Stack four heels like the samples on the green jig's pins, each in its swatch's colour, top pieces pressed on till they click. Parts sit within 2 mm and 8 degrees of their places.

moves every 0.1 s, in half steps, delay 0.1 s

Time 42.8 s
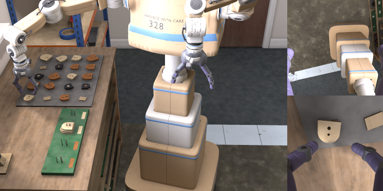C537 R350787641500600500597500474051t500465646i500533647e390697671 L538724561500600500404500529126t500575646i500426647e586643588

R493516515500502502500
hold
hold
hold
hold
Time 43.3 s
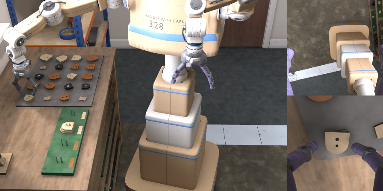C537 R348791644500600500596500471051t500465646i500533647e390699671 L538724561500600500404500529126t500575646i500426647e586643588

hold
R506496500
R508496499
hold
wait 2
R506510504
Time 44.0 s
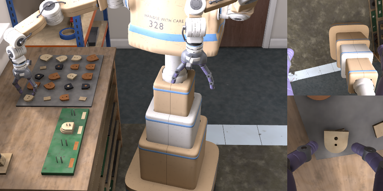C537 R348791643500600500596500471051t500465646i500533647e390699671 L538724561500600500404500529126t500575646i500426647e586643588

R508522503
R508526501
R506522502t500506500i500495500
R506514504
R504504502t500506500i500495500e503504488
